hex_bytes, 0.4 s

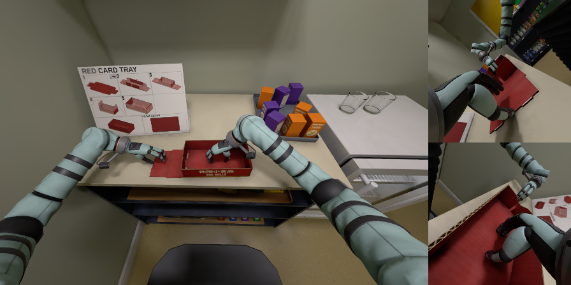R 19 490 322, 0 100 0, -100 0 0, 43, tips 12 12 104, 18 67 105, 3 67 105. L -228 480 317, 42 91 2, -91 42 -3, 41, tips 13 -11 104, 18 -65 105, 3 -65 105. Base. Head 1 42. Camera 505, 0 76 65, 100 0 0

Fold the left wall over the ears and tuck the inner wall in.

8008008008008008006E68027EF7FF7F980C8068008008008017687498008008009B47FE7E5801800800800800800800800800800800800
